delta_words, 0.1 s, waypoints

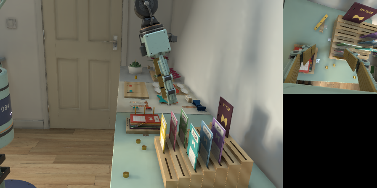R 120 277 889, 32 94 -11, 9 -15 -98, 107. Base. Camera 466, 2 30 95, 100 -6 0

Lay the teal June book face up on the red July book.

R right 7 up 11 near 58 ccw 1 tipright 14 B500500500
